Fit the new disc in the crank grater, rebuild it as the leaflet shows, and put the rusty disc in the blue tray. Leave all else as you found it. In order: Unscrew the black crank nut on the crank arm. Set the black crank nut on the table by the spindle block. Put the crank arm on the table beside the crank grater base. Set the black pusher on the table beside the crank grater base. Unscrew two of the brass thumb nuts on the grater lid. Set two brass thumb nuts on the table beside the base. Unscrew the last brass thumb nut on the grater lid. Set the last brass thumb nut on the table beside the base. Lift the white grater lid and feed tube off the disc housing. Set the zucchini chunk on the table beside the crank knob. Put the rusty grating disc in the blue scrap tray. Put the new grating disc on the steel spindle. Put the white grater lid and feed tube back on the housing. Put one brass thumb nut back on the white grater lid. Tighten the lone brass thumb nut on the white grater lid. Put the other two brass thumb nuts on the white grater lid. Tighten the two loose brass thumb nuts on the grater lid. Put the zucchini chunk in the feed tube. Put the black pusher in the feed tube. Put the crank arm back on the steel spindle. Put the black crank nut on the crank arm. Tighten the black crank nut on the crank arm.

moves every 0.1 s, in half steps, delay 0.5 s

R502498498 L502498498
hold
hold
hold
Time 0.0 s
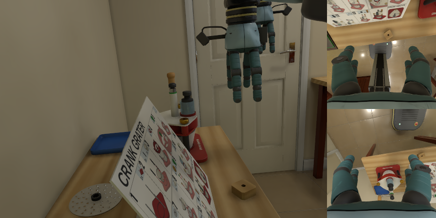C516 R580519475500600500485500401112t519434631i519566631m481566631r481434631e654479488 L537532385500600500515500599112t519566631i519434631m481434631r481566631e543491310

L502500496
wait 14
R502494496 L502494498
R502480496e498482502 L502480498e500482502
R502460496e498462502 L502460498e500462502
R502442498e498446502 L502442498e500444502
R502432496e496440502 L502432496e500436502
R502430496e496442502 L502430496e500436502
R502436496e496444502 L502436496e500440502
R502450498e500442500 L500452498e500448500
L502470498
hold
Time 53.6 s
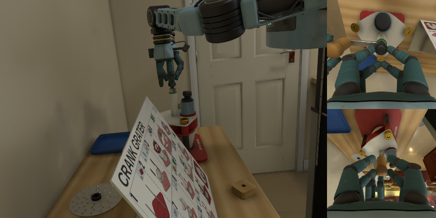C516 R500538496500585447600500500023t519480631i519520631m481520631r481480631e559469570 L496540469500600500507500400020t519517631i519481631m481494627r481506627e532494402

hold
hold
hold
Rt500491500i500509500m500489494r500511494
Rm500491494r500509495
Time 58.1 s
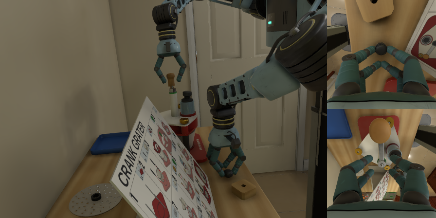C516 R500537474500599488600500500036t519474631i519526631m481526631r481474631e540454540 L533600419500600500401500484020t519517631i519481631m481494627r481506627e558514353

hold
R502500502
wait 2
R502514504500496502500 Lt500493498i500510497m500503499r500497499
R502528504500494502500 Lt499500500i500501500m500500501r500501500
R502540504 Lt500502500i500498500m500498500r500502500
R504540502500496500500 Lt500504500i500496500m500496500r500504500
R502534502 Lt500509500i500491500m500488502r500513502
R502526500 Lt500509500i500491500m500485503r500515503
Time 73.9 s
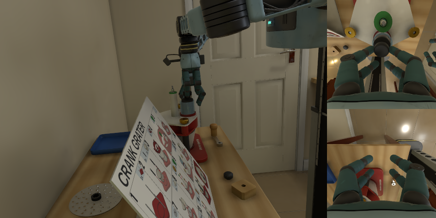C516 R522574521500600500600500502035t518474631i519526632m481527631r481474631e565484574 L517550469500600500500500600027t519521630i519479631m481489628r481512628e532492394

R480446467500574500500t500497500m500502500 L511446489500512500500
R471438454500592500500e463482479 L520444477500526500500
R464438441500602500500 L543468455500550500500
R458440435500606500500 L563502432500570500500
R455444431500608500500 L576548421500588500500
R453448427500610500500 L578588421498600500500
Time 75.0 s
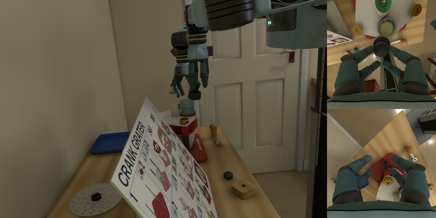C516 R513559509500600500569500427041t518471631i519529631m481529631r481471631e554480567 L527545459499600501539500592027t519521631i519478631m481491627r481510627e533491381

R486528475500542502500 L513630489500582500500
R497526490 L508602495500556500500
L504574498
L502548498
L502530498
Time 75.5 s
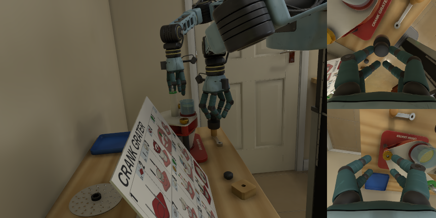C516 R503554495500600500505500400042t518471631i519529631m481529631r481471631e543479556 L536574450500600500590500543027t519521631i519478631m481491627r481510627e537502376

L502516498
hold
hold
R502500500
L502502498500500500500
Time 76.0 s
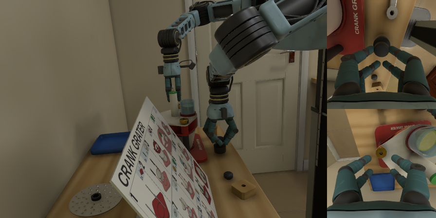C516 R502558493500600500492500400042t518471631i519529631m481529631r481471631e542480554 L537591449500600499599500513027t519521631i519478631m481491627r481510627e538507379

hold
hold
L502500498
hold
hold
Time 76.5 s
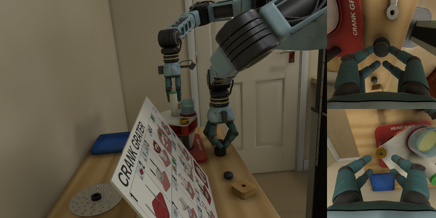C516 R502558493500600500492500400042t518471631i519529631m481529631r481471631e542481554 L537593449500600500599500513026t519521631i519479631m481491627r481510627e538508379

hold
Lt500493498i500512496
Lt500497499i500505499
Lt500501500i500499500m500499500r500501500
Lt500503500i500497500m500497500r500503500
Lt500504500i500495500m500495500r500505500
Lt500509500i500491500m500485502r500514502
Lt500506500i500494500m500484503r500515503
L502498500t500503500m500487503r500513503
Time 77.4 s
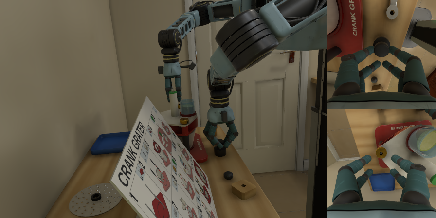C516 R502558493500600500493500400042t518471631i519529631m481529631r481471631e542481554 L537593449500600500599500513028t519522631i519478631m481491627r481510627e538508379

Lm500492502r500508502
hold
Lm500497500
Lr500502500
Lm500499500
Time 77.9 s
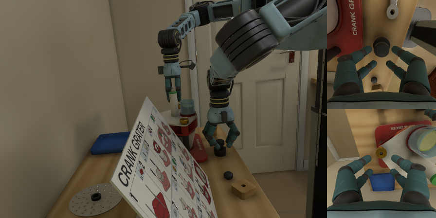C516 R502558493500600500493500400042t518471631i519529631m481529631r481471631e542481555 L537593449500600500599500513044t519530631i519470631m481477630r481523630e538508379

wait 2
L502478498t500499500i500503500m500502500r500497500
L500456498500504500500t500495500i500508499m500508499r500492499
L496422496500520500500t500498500i500503500m500503500r500497500
L490396495500540500500t500501500i500498500m500499500r500502500
L472374494500562500500t500502500
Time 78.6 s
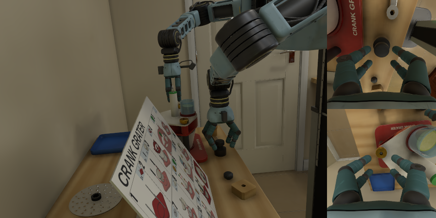C516 R502558493500600500493500400042t518471631i519529631m481529631r481471631e542481555 L537593449500600500599500513044t519530631i519470631m481470631r481530631e538508379

L453364491500576500500
L425368487500586500500i500499500
L403378481500590500500
L383400478500592498500
L373422475500590500500
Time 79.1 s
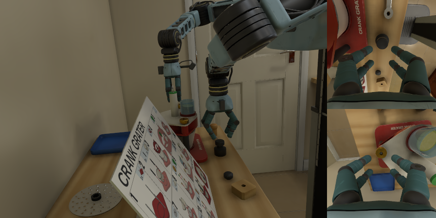C516 R502558493500600500493500400042t518471631i519529631m481529631r481471631e542481555 L536578449500600500600500496041t519529631i519472631m481473631r481528631e536499376

L381458478500580500500
L399490481500566500500
L435520487500544500500
L467534492500526502500
L488530495
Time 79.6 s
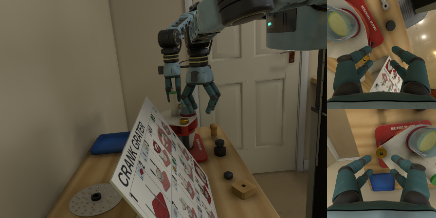C516 R502558493500600500493500400042t518471631i519529631m481529631r481471631e542481555 L519557446500600500584500446042t519529631i519471631m481472631r481529631e535487373

hold
hold
hold
hold
hold
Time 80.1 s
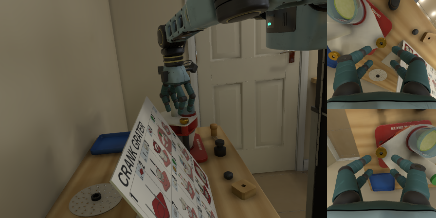C516 R502558493500600500493500400042t518471631i519529631m481529631r481471631e542480555 L503558443501600500559500419042t519529631i519471631m481472631r481529631e534486375

hold
R504514498 L504514500
R504528498498500500500 L506528502
R504538500 L506538502
R502540500 L504538500
R502534500 L502532500
R502526498 L502526498
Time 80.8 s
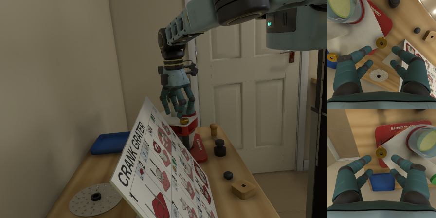C516 R502558493500600500492500400042t518471631i519529631m481529631r481471631e542481555 L503558443500600500558500419042t519529631i519471631m481472631r481529631e534487375

L502516498
hold
R502502500
R502500500
hold
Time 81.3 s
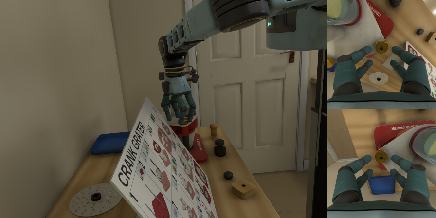C516 R502565493500600499492499400042t518471631i519529631m481529631r481471631e541484554 L503565443500600500558500419042t519529631i519471631m481472631r481529631e534490376

hold
hold
hold
L502498500
hold
hold
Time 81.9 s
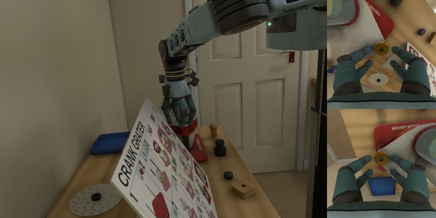C516 R502567493500600499492499400042t518471631i519529631m481529631r481471631e541484554 L503567443500600500558500419042t519529631i519471631m481472631r481529631e534491376

Rt500512500i500487500m500488500r500512500 Lt500488500i500512500m500511500r500489500
hold
Rt500506500i500495499m500495500r500505500 Lt500490500i500511500m500510500r500489500
Rt500503498i500494497m500495498r500505498 Lt500499499i500503499m500503499r500497499
Rt500508496i500486494m500489495r500511495 Lt500494497i500510496m500508497r500493497
Rt500512495i500480492m500483493r500517493 L502500500t500489495i500518492m500514494r500487494
R502498494500474500500i500482493 L506498496500474500500r500487495
R505496486500428500500t500509498i500486496m500497499r500503499 L513498491500428500500t500486496i500519493m500511496r500489496
R507496480500384500500t500505499i500491498m500506503r500494503 L519498487500382500500m500506498r500494498
R512496477500356500500t500506499m500505502r500495502e487496481 L523498488500354500500
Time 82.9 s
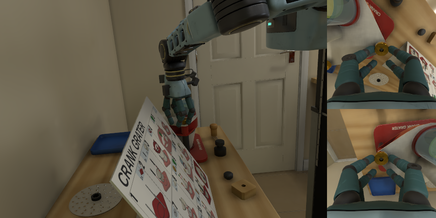C516 R502567493500600499492499400026t518479631i519521631m481518630r481482630e541485554 L503567443500600500558500419026t519522631i519479632m481483630r481518630e534491376

R516498477500344500500t500508498i500488497m500501501r500499501e487492481 L527498492500342500500
R519498481500342500500t500510497i500486495m500497499r500503499 L528498498500338500500
R523498486500340500500t500511497i500485495m500495498r500505498 L528498504500338500500
R527498490500340500500t500513496i500483493m500494497r500506497 L526498508500336500500
R526498494500340500500t500514495i500481492m500494497r500506497 L523498514500336500500
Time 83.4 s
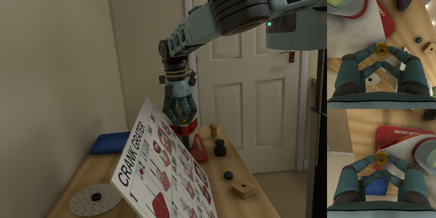C516 R502567491500600499530499405025t519479631i519520631m481509627r481490627e540485552 L505567442500600500585500447023t518520631i519480631m481494626r481507626e535491374

R528498500500340500500e502490504 L521498517500336500500
R526498506500340500500t500513496i500481493 L515498521500338500500
R525498510500340500500 L510498525500338500500e497514518
R521498516500340500500 L504498524500338500500
R519498519500340500500 L500498526500336502500
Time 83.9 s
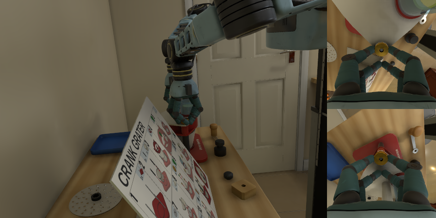C516 R506567488501600500598499482024t519479631i519519631m481507626r481493626e540483551 L510567442500600500586500551023t518520631i519480631m481494626r481507626e536494373

R513498521500340500500 L494498524500336502500
R508498523500340500500e513488515 L488498521500336502500
R502498522500340500500 L485498517500338500500
R496498522500340500500 L481498513500338500500i500521492m500504498
R492498522500340500500 L477498508500338502500
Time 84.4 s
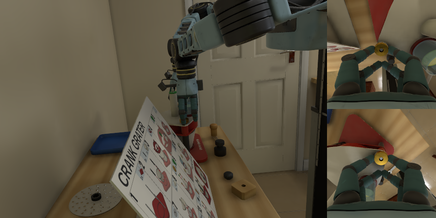C516 R510567490500600500562500578024t519480630i519520631m481506626r481493626e541481554 L512567447501600500494500600023t518519631i519480631m481494626r481507626e536497376

R487498519500340500500 L478498502500336502500
R483498515500340500500 L476498496500336502500
R481498509500340500500e496494494 L479498490500338502500
R480498505500340500500e493490489 L481498487500338500500
R478498498500340500500 L483498481500338500500e506518494
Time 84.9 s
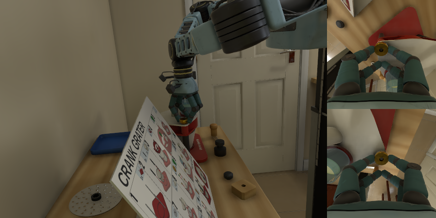C516 R511567495500600500460500591024t519480630i519520631m481506626r481493626e543480557 L509567451501600500408501539023t518519631i519480631m481494626r481507626e536501380

R478498494500340500500 L488498477500336500500
R479498488500340500500 L494498475500336502500
R485498487500366500500 L498498478500364502500
R491498489500412500500 L501498484500410502500
R498498494500456500500 L503498492500456500500
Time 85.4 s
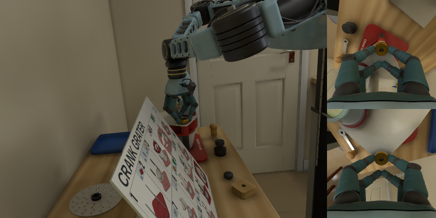C516 R507567498500600500400500507024t519480630i519520631m481506626r481493626e543479556 L504567450500600500424500435023t518520631i519480631m481494626r481507626e537505380

hold
R502498498t500510497i501483494m500498500r500502500
Rt500506498i501489496m500504502r500496502
Rt500505499i501491497m500506503r500494503
Rt500504499i501493498m500504501r500496501 Lt500490497i500515495m500503499r500497499
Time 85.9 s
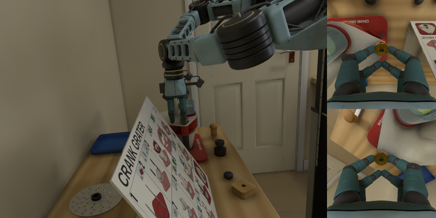C516 R503567496500600499432500427024t519480631i519520631m481506626r481493626e542479554 L502567446500600500505500400023t518520631i519480631m481494626r481507626e538507378

Rt500502499i500498499m500499499r500501499 L502498500500502500500t500497499i500505498m500501499r500499499
R504498500500502500500t500499500i500501500 Lt500501500i500499500m500499500r500501500
R504498500500504500500t500497500i500503500m500500499r500500499 L502498500500504500500t500503500i500497500m500497500r500503500
R504498500500508500500t500496500i500505500m500503500r500497500 L502498500500506500500t500504500i500495500m500495501r500505501
R504498500500510502500t500495500i500505500m500512502r500489502 L502500500500510500500t500506500i500494500m500487503r500512503
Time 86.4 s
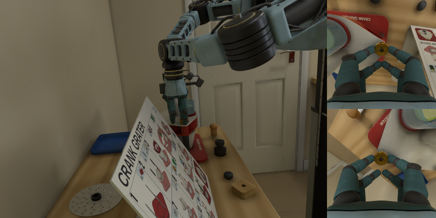C516 R503567496500600500435500424025t519479631i519520631m481511628r481489628e541479554 L502567446500600500508500400024t518520631i519480631m481494626r481507626e538507378

R504498500500520502500t500498500i500503500m500513503r500487503 L502500502500520500500t500503500i500497500m500486504r500513504
R510500505500558500500i500501500m500511503r500489503 L503500508500558500500m500488503r500511503
R516500507500600500500m500507502r500492502 L505498514500598500500t500499500m500492502r500507502
R522500508500634500500m500504501 L511498519500632500500m500495501r500505501
R526498506500650500500m500503501e507500509 L515498519500646500500
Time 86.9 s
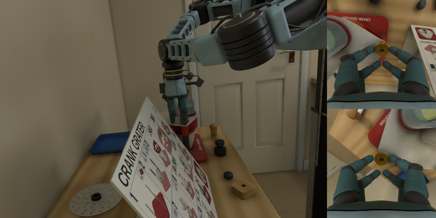C516 R503566496500600499432500426035t519474631i519525631m481513628r481487628e542479554 L502566446500600500505500400034t518525631i519475631m481488628r481513628e538507378

R528498502500656500500 L519498517500652500500
R526498496500658500500 L521500514502654500500
R525498490500658500500 L523498510502654500500m500499500
R523498486500656500500 L526500504500654500500
R519500481500656500500e493504491 L526498498500654500500e496476494
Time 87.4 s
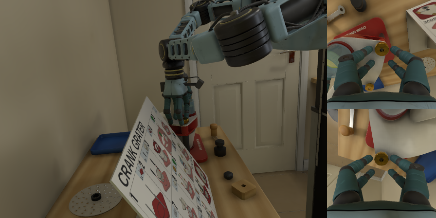C516 R506567497500600500402500480036t519474631i519526631m481524631r481475631e543479556 L503566449500600500446500416036t518526631i519474631m481475631r481525631e537505380

R516500479500658500500e491500489 L525498494500656500500
R512498475500658500500 L525498490500656500500
R506498474500658500500 L523500486500654500500
R500498474500658500500 L519500481500654500500
R496498476500658500500 L516500477500654500500
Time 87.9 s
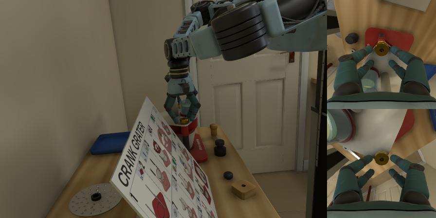C516 R510566496500600500435500576036t519474631i519526631m481525631r481475631e544480557 L507566451500600500400500505036t518526631i519474631m481474631r481525631e536502380

R492500477500658500500e485508481 L510498477500654500500
R487500481500658500500 L506498474500654500500
R483498485500656500500 L500498476500654500500
R479498488500656500500 L496500476500656500500
R478498492500656500500 L490500477500656500500
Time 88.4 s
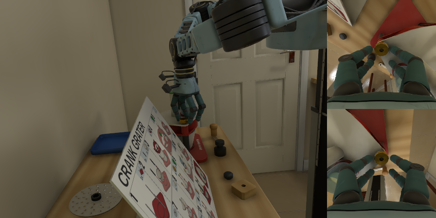C516 R511566491500600500536500593036t519474631i519526631m481525631r481475631e542481554 L511566448500600500455500589036t518526631i519474631m481474631r481525631e536498377

R478500498500658500500e495506492 L485498479500656500500
R478498502500658500500e495500492 L483498483500654500500
R479500509500658500500e496502494 L481498489500654500500
R483498515502656500500 L478498494500654500500
R487498519502656500500 L478500498500654500500
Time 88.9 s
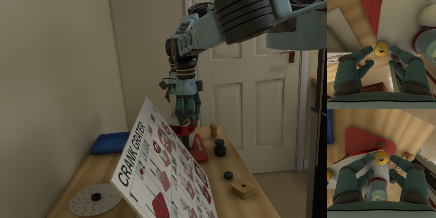C516 R507566488501600500599499513036t519474631i519526631m481525631r481475631e540483552 L511566444500600500555500583036t518526631i519474631m481474631r481525631e536494373

R490498523500658500500 L478500504500656500500
R494500522500650502500 L481498507500648500500
R497500516500610502500 L487498507500608500500
R501500510500564500500 L494498504500562502500
R502498502
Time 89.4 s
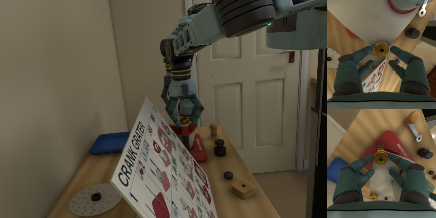C516 R503566490501600500559500419036t519474631i519526631m481525631r481475631e540483551 L507567442500600500600500494036t518526631i519474631m481474631r481525631e535491373

hold
R502498498 L502500498500502500500
hold
hold
hold
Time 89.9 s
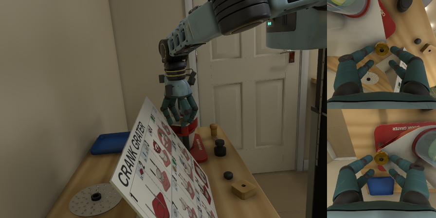C516 R502566493500600499494499400036t519474631i519526631m481525631r481475631e541485554 L504566443500600500574500432036t518526631i519474631m481474631r481525631e535491375

hold
Rt500506501i500494500m500495500r500504501 Lt500495500i500505500m500505500r500495500
Rt500510501
Rt500505500i500494500m500495500r500504500 Lt500495500i500505500m500505500
Rt500500499i500494500m500495500r500506500 Lt500495500i500505500m500505500r500495500
Rt500504499i500498500m500499500r500502500 Lt501500500i500505500m500505500r500495500
Rt500510498i500491497m500493498r500508498 Lt500498499i500502499m500501500r500499500
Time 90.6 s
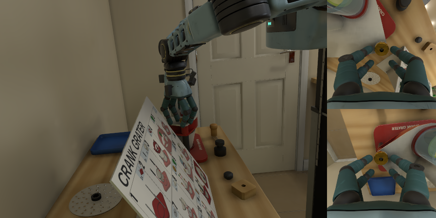C516 R502566493500600499493499400034t519475631i519525631m481525631r481475631e541485554 L504567443500600500573500432034t518525631i519475631m481475631r481525631e535491375

Rt500515496i500484494m500486495r500514495 Lt500494498i500509497m500507498r500494498
Rt500517493i500479491m500482492r500518492 Lt500488496i500517494m500513495r500487495
R502498496500492500500t500516494m500487494r500513494 L504498498500492500500t500486495i500520492m500517493r500483493
R503498490500452500500m500494497r500506497e491494487 L508498495500454500500m500512494r500488494
R505498482500406500500 L515498491500406500500t500486495i500521492m500507497r500493497
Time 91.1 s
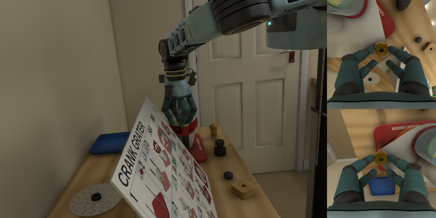C516 R502566493500600499493499400026t519479632i519521632m481518631r481482631e541485554 L504566443500600500573500432026t519522631i519479632m481482631r481518631e535491375

R510498477500368502500 L521498491500370500500
R514498475500348502500 L526498494500352500500
R518498477500342500500 L526498498500346500500
R523498482500340500500e493494489 L528498504500344500500
R525498486500340500500e495494492 L526498508500342500500
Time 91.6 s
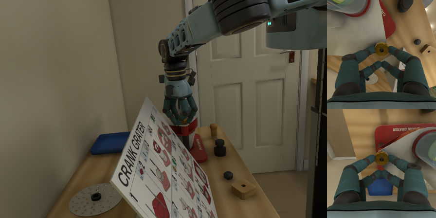C516 R502567493501600499513499401024t519480631i519520631m481506626r481494626e541484553 L505567442500600500585500447023t519520631i519480631m481494626r481506626e535491375

R529498490500340500500e498492498 L523498514500342500500
R528498496500340500500e502490504 L519496517500342500500
R528498502500340500500 L515498521500342502500
R528498508500340500500 L510498523500342500500e497512516
R525498514500340500500 L504498524500342500500
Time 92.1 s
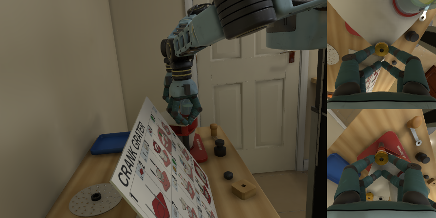C516 R505566489500600500592500461024t519480631i519520631m481506626r481494626e539483551 L509567442500600500590500545023t518520631i519480631m481494627r481506627e536493372

R521498517500340500500 L498498524500342500500
R517498521500340500500 L494498524500344502500
R510498523500340500500e511490515 L488498521500342502500e499512516
R506498525500342500500e509488513 L485498517500344502500e498518522
R500498524500342500500 L481498513500342500500
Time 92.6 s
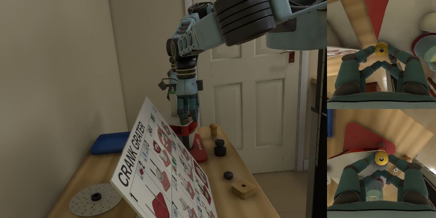C516 R510566489500600500577500564024t519480631i519520631m481506626r481494626e541482553 L512566446500600500504500600023t518520631i519480631m481494627r481506627e536496375

R494498524500340500500 L479498509500344500500
R488498521502340500500 L478498502500342500500
R485498517500340500500 L478498498500342502500
R481498513500340500500e500494500 L478498492500342502500
R479498509500340500500e496494496 L479498488500344502500
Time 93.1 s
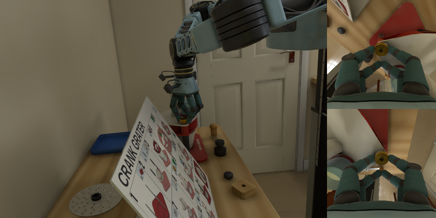C516 R511566494500600500480500598024t519481631i519521631m481506626r481494626e543480556 L510566450500600500414500552023t518520630i519480631m481494627r481506627e535499379

R478498502500340502500e491494487 L483498483500344500500
R476498496500340502500 L485498479500344500500
R479498490500340502500 L492498477500344500500
R481496489500348500500 L496498476500350500500
R487498489500388500500 L499498482500390500500
